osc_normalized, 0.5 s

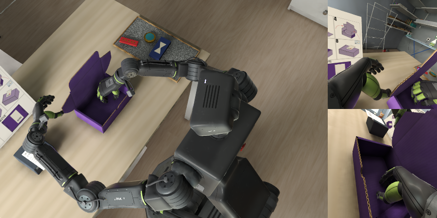R 521 -38 797, -3 1 -100, 67 74 -1, 21, tips 15 29 124, 21 66 125, 4 64 125, -13 65 121, -28 67 109. L 640 144 910, -14 -80 -58, -98 21 -6, 61, tips 15 -9 124, 21 -85 125, 4 -85 125, -13 -85 122, -28 -88 109. Base. Camera -39 487 2306, 20 -37 -91, -84 -55 4

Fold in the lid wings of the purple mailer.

[0.000, 0.004, 0.003, 0.000, 0.000, 0.000, 0.43, 0.003, -0.003, 0.006, -0.003, 0.000, 0.006, 0.004, 0.003, 0.006, 0.000, 0.000, 0.000, 0.000, 0.000, 0.000, -0.316, -0.187, -0.019, -0.013, -0.037, 0.004, -0.29, 0.000, 0.000, 0.000, 0.000, 0.000, 0.000, 0.000, 0.000, 0.000, 0.000, 0.000, 0.000, 0.000, 0.000, 0.000, 0.000, 0.000, 0.000]
